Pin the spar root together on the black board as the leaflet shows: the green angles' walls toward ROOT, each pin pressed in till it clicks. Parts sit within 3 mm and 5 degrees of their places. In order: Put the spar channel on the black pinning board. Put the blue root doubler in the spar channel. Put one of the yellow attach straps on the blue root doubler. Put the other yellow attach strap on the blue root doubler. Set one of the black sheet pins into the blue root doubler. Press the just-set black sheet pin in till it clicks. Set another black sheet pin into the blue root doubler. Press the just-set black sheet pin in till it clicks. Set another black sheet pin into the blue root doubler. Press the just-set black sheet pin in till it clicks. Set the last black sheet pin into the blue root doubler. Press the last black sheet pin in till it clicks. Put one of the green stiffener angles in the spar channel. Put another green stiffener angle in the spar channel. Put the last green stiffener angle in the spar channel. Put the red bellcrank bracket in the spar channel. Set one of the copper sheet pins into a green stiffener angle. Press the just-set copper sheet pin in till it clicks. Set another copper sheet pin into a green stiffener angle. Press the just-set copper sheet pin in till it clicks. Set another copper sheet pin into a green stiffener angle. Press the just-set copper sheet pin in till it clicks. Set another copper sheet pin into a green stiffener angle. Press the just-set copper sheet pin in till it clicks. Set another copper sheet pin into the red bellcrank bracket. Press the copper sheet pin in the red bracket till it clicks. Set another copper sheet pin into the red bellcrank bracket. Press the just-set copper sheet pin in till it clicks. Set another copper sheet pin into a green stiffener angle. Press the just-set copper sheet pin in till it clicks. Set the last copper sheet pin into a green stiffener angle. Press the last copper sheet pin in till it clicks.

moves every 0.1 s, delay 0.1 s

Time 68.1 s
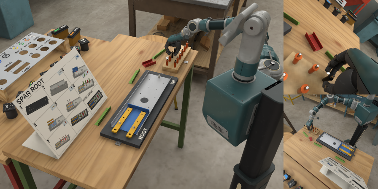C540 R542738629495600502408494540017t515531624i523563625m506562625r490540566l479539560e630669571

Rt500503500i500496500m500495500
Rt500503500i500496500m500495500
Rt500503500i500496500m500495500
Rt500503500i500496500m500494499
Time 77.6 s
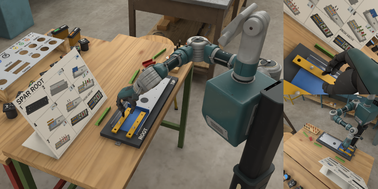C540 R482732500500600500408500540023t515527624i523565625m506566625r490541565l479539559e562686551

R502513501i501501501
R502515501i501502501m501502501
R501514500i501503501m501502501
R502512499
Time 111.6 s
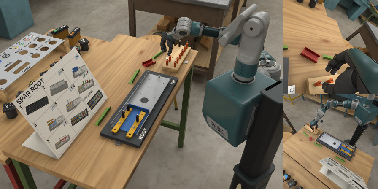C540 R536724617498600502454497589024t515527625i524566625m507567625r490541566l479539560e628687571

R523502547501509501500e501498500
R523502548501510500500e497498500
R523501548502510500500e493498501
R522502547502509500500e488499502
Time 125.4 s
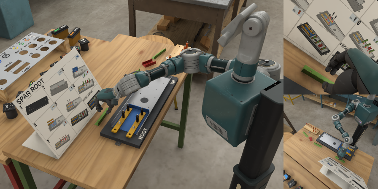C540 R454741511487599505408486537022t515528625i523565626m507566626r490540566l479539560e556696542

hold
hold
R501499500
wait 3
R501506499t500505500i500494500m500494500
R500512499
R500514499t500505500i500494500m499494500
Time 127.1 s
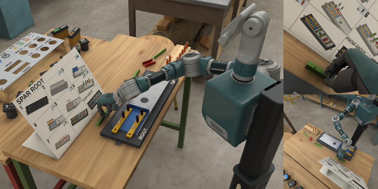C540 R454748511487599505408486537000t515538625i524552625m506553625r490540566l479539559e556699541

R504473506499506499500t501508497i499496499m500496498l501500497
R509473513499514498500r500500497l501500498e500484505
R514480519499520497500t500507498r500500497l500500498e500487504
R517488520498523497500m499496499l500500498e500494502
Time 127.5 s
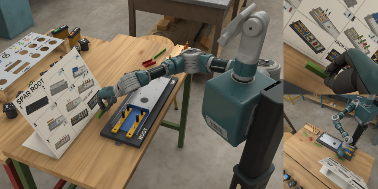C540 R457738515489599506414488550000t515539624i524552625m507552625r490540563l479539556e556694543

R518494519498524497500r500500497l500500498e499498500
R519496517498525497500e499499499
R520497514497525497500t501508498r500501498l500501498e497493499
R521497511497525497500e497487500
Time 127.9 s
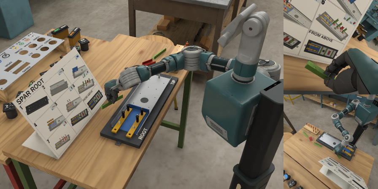C540 R465735523495600504438494578000t515538624i524552625m506552626r490540560l479540554e556692544

R522496510497525497500e496485500
R522496507497524497500r500501499l500501499e499488501
R523496505496524498500e498487501
R524496503496525499500e499484502
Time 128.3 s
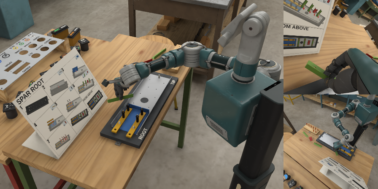C540 R475734527500600500470500596000t515539625i524552625m506552626r490541558l478541552e556686544

R525496501496525499500r500501499e499482502
R525496498496524499500e501482503
R526496495496524499500e503484504
R527497493496524500500e503488504
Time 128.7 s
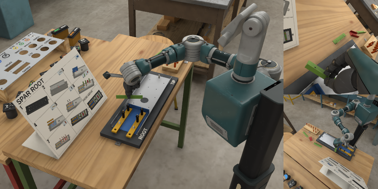C540 R486733527499600494507506600000t515539625i524552625m506552626r490542557l478541552e556679546

R527499492496523500500e504492505
R521504492497518500500e503495504
R513509493498512500500e502500502
R506508496e500504500
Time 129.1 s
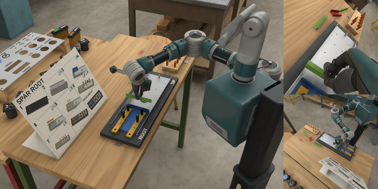C540 R495733524496599490537511592000t515539625i524552625m506552626r490542557l478541552e558677548

R502503498
hold
hold
R500501501498500500500
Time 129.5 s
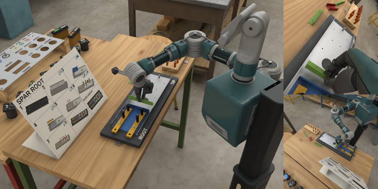C540 R496735524496599489539512591000t515539625i524552625m506552626r490542557l478541552e558677548

R499503504496500500500
R500506503496500500500
R501509500
R501510498
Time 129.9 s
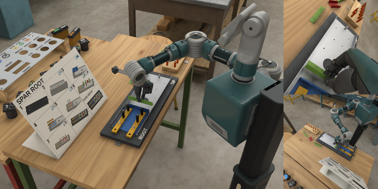C540 R496737525496599484539516591000t515539625i524552625m506552626r490542557l478541552e559679549

R500509498
R500507499
R500507499
R500506499
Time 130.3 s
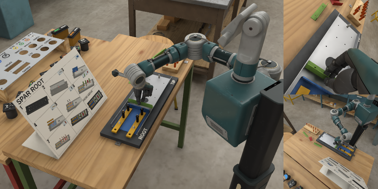C540 R496741525496599484539516591000t515539625i524552625m506552626r490542557l478541552e559681549

R501505499
R501503499
hold
hold
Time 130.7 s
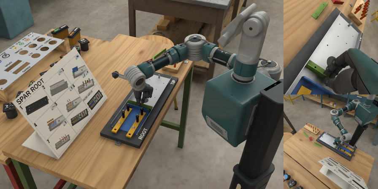C540 R496743525496599484539516591000t515539625i524552625m506552626r490542557l478541552e559682549

Rt501506498i499497499m500497499
Rt500502500i500499500m500499500
Rt500499500i500501500m500501500
Rt500499500i500501500m500502500
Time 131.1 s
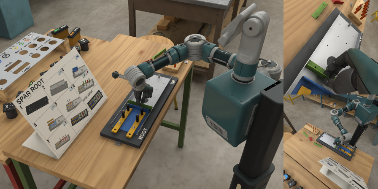C540 R496743525496599484539516591000t515537625i524552626m506552626r490542557l478541552e559682549

Rt500498500i500502500m500502500
Rt500498500i500503500m500503500
Rt500495500i500507500m500507500r500500501l500500501
Ri500507500m500507500r500500502l501498503
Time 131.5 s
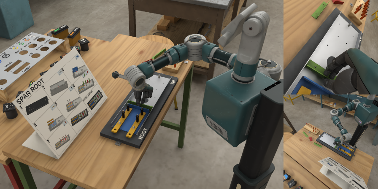C540 R496743525496599484539516591006t515535625i524556625m506556626r490542557l478541552e559682549

Rr500498506l501497503
Ri500503500l500499505
Rr500500504l500500504
Rr500500502
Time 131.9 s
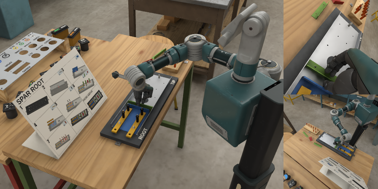C540 R496743525496599484539516591014t515532625i524561625m506561626r490540563l478539557e559682549

Rr500500502
Rt500501499m500500499l500500502
Rr500500502
R500497499
R500494499
R501486499
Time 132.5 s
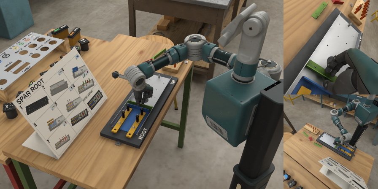C540 R496741525496599485539516591014t515533624i524561625m506561625r490540566l478539560e559682549

R501480499
R501479499
R501483500
R500490500
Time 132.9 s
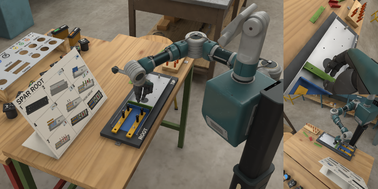C540 R496734525496599485539516591014t515533624i524561625m506561625r490540566l478539560e559678549

R500496499
hold
hold
R499501511502491500500t500496500i500503500m500504500e504493504
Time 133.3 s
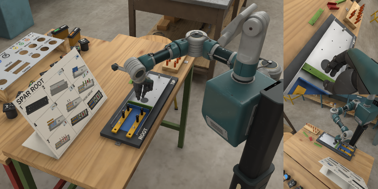C540 R496732525496599484539516591014t515533624i524561625m506561625r490540566l478539560e559677549

R498502523503482500500i500504500e511487510
R497502531504477500500e515485513
R497502533505475500500e516487513
R497502534505474500500e520490515
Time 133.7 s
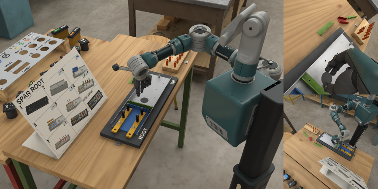C540 R495734538500599490509510599021t515529624i524565625m506565625r490540566l478539560e565671554

R497502534505473500500
R497501535505473501500
R497502534505473502500
R498503534505473503500
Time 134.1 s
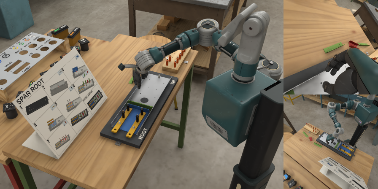C540 R493735553502600498468503595021t515529624i524565626m506565625r490540566l478539560e576670561

R498503534505473503500e530499515
R498503534504474503500
R497502534504474504500
R497503535503473504500
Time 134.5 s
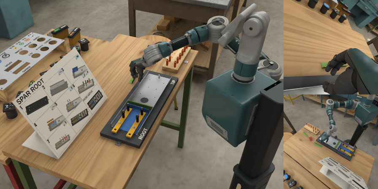C540 R492736569497600504434495575021t515529624i524565626m506565625r490540566l478539560e589670567

R497504534502473504500
R497504534502473504500e521505506
R498505533502474505500
R498508525501480504500
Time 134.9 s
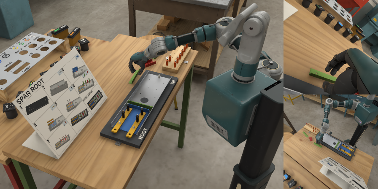C540 R491737584489599505410488542021t515529624i524565626m506565625r490540566l478539560e599673570

R499512516501488503500
R499508507501494502500
R500503501
hold
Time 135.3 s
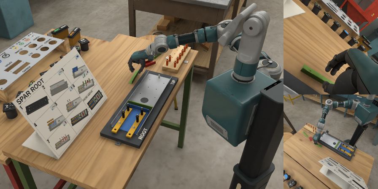C540 R490741589486599505406485531021t515529624i524565626m506565625r490540566l478539560e600676571

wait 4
R499500498
hold
hold
R500499498
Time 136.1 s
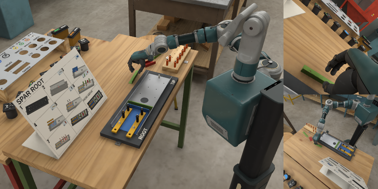C540 R490741589486599505406485531021t515529624i524565626m506565625r490540566l478539560e599676571

hold
R500502498t500504500i500495500m500496500
R501508498
R501513498i500494500m500496501
R500514498t500503500i500494499m500495500
R500511498i500494500m500495500
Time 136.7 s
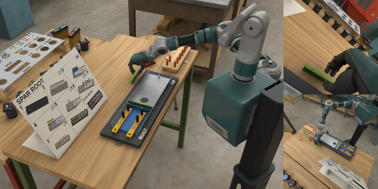C540 R490745589486599505406485532013t515533624i524560626m506561626r490540566l478539560e599679570

R500508498t500503501i500495500m500494500
R500505498t500503500i500495500m500495500
Rt500504500i500495500m500495500
R500499498t500505500m500495500
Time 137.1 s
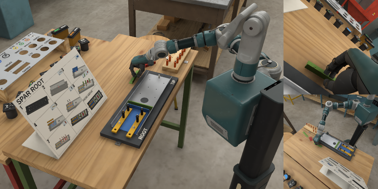C540 R490748589486599505406485532002t515536624i524553626m506554626r490540566l478539560e599681570

R500496498
R500487497500502500500t500502499i499498499m500499499e501490500
R501475494499504500500t500507497i498495498m500497497r500500497l501500498
R503471488499510498500
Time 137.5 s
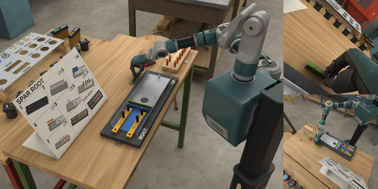C540 R490742588486599505407485534000t515537624i524551626m506552625r490540566l479539560e599677571

R505477481499518497500t501508497m500496498l501500497
R505485476499523497500r500500497l501500497
R505491474498525497500t501507498e487489496
R505494474497526497500r500500497l500500498
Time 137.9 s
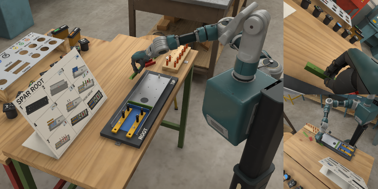C540 R493736579492600505422490562000t515538624i524551626m507552625r491540562l479539556e597671570

R506496474497526497500r499500497l500500498
R506496474497525497500
R506497474497525497500t501508498r500501498l500501498
R506497474496526497500e477497491
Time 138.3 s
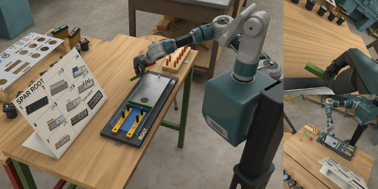C540 R496734570496600503446495584000t515538624i523551625m507551625r490540559l479539554e589669567

R507497473495526497500e476498490
R507496473496525498500r499501499l500501499e478499490
R507497474496525499500e479501490
R507497474496526499500e481501490
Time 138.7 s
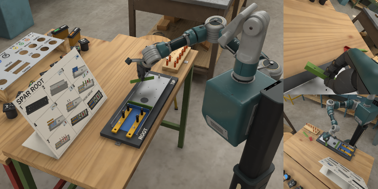C540 R499733559499600498482502598000t515538624i524551626m507552625r490541558l479541553e580669563

R507498474495526499500
R507498474495525500500
R507498474496525500500e485503491
R506502478497522500500e486498491
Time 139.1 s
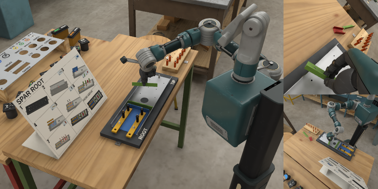C540 R502732547496600491525510596000t515538624i524551626m507552625r490542558l478541552e573670559

R504507484498515500500e490497493
R502509491498508500500
R501505496
R501501498499501500500
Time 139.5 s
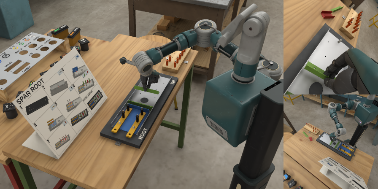C540 R503735542495599489539512591000t515538624i524551626m507552625r490542558l478541552e570670557

hold
R500499499
hold
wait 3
R501501501499501501500
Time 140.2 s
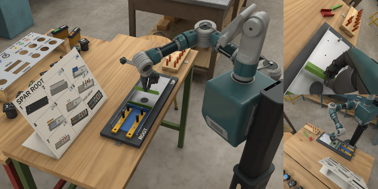C540 R503735542495599488539513591000t515538624i524551626m507552625r490542558l478541552e570670557

R502503503498503502500
R502506502
R501508500
R500510498
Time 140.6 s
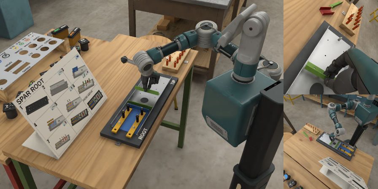C540 R504737544492599487542515590000t515538624i524551626m507552625r490542558l478541552e571672559

R499509498
R499508498
R500507499
R501506499
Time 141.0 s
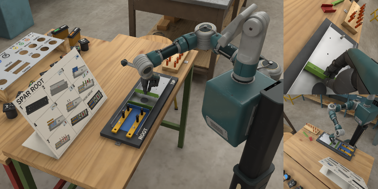C540 R504741543493599487541515590000t515538624i524551626m507552625r490542558l478541552e571674558

R501505499
hold
hold
hold
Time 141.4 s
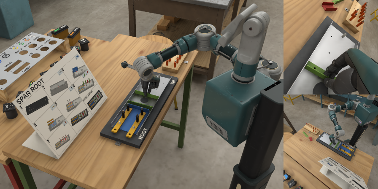C540 R504742543493599487542515590000t515538624i524551626m507552625r490542558l478541552e571675558

Rt501504499i500498500m500498500
Rt500499500i500499500m500499500
Ri500501500m500501500
Rt500499500i500502500m500502500
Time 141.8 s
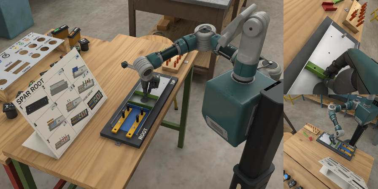C540 R504742543493599487542515590000t515536625i524551626m507552626r490542558l478541552e571675558

Rt500499500i500504500m500503500
Rt500497500m500503500
Rt500492500i500511500m500510500r500500502l500499502
Rt500492500i500511500m500511500r500500504l501498503
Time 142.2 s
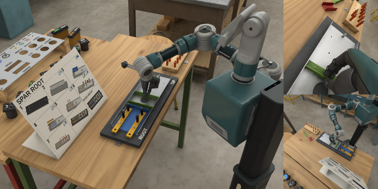C540 R504742543493599487542515590005t515534625i524555626m507555626r490542558l478541552e571675558

Rt500495500r500499503l501498503
Rm499504500r500500502l501498503
Rr500500502l501499503
Rr500500502l500500502
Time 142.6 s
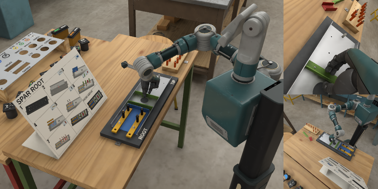C540 R504742543493599487542515590022t515528625i524565626m506565626r490541563l479539558e571675558

Rr500500502l500500502
Rr500500502
R500499499r500500502
R500496499r500500502l500501501
R500486501500499500500
R501472505500497500500r500499501
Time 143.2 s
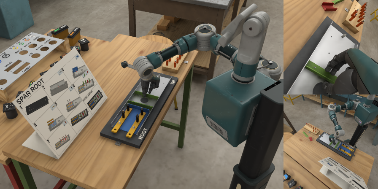C540 R504741543493599487541515590022t515528625i524565626m506565626r490541565l478539559e571674559

R504468517501493500500e514477507
R508475534503487499500
R510488547504482499500
R511499552505480499500
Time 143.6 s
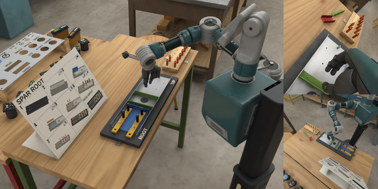C540 R506730554495599489528512595022t515528625i524565626m506565626r490540566l478539559e581666563

R511505552505479499500
R511506551505479499500
R511507551505480500500e533501511
R511507552505480501500e531501509
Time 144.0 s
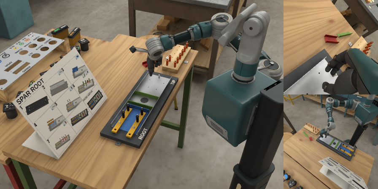C540 R511732578499600494497506600022t515528625i524565626m506565626r490540566l478539559e595666569

R511506552505479501500
R512506552505479501500
R512507552505480502500
R512507552505480502500
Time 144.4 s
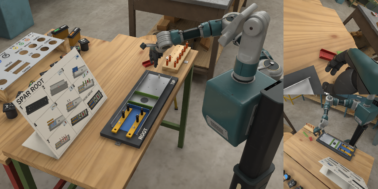C540 R517735604498600502463498593022t515528625i524565626m506565626r490540566l478539559e608669572

R511507551504479503500e519511503
R511507551504479503500e513511502
R511508549504480503500e507514501
R510507545503482503500
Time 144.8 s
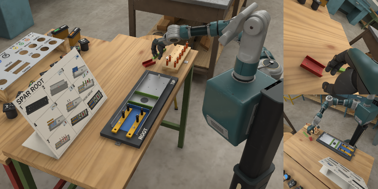C540 R521738625495600506440492579022t515528625i524565626m506565626r490540566l478539559e615674573

R509505541503484503500
R508503536503486503500
R506503528502488503500
R504502515501492502500
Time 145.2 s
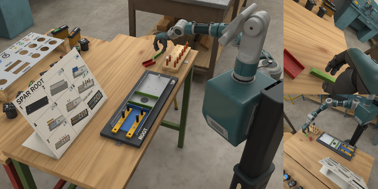C540 R525740643489599508424486563022t515528625i524565626m506565626r490540566l478539559e612682572

hold
R500499498
hold
R500501498501500500500t500504500i500496500m500497500
